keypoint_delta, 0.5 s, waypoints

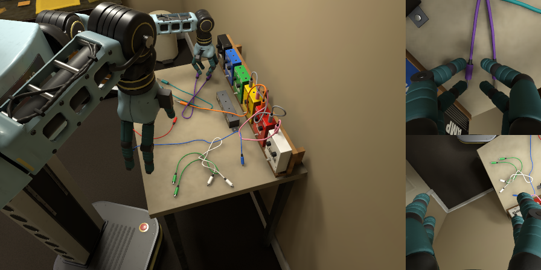R -115 443 353, 0 100 0, 23 0 97, 112, tips 19 -66 131, 19 66 131, -19 66 131, -19 -66 131. L -23 828 1015, -1 100 -4, -95 1 32, 18, tips 18 17 131, 19 -17 131, -19 -17 131, -19 17 131. Base. Camera 888, -3 78 62, 100 4 0

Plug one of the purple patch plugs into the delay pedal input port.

R500500500 L505545495496500505501500493t500500500i500500500m500500500r500500500 B500500500
